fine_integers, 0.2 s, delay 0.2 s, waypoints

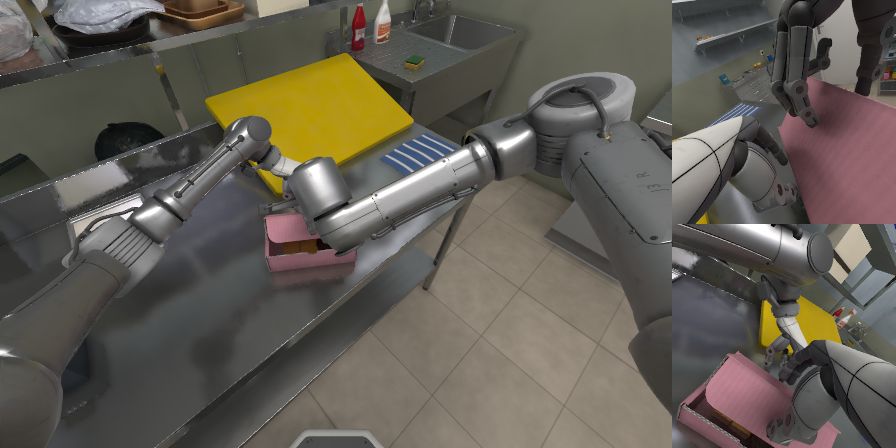R 582 62 992, 9 2 -100, 98 15 9, 60, tips 12 12 134, 26 89 135, 7 88 135, -11 43 71. L 680 80 918, -20 -10 -98, -17 98 -7, 16, tips 15 -28 134, 16 -74 135, 7 -47 80, -10 -43 71. Base. Head 0 49. Camera 135 1 1478, 66 0 -75, 0 -100 0
58236,6231,99232,20089,23430,1068,5985,1229,1235,13429,2587,8852,13525,715,8828,13479,-1111,4327,7097,67986,7952,91758,2327,-29246,1310,1600,1489,-2807,13385,1635,-7362,13515,713,-4692,8015,-1041,-4346,7132,0,0,0,14,8502

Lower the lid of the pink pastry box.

58921,6328,97845,20180,23520,772,5931,1189,1253,13358,2589,8849,13528,716,8884,13449,-1111,4330,7044,68088,8008,91789,2331,-29242,1307,1633,1469,-2785,13387,1568,-7337,13530,698,-4702,7999,-1043,-4347,7105,11,19,-2,43,8496
